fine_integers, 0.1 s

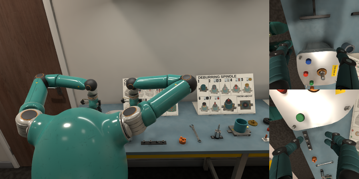R 330 -229 163, 3 -4 -100, 98 -17 3, 59, tips 0 -39 146, 12 37 147, -12 37 147. L 335 23 162, 2 2 -100, 99 -13 2, 126, tips 0 73 146, 12 -72 148, -12 -71 148. Base. Camera -574 -290 828, 89 6 -46, 3 -100 -6
32978,-22889,16271,23691,19935,-43,5870,0,-3884,14578,1152,3714,14670,-1151,3678,14676,33452,2256,16242,23622,20670,476,12610,0,7290,14648,1151,-7155,14769,-1151,-7052,14787,0,0,0

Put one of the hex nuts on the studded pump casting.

32980,-22891,16286,23691,19933,-39,5836,0,-3851,14575,1152,3639,14667,-1152,3714,14679,33456,2259,16257,23620,20670,480,12610,0,7510,14560,1151,-7389,14721,-1151,-7421,14664,-9,-12,0
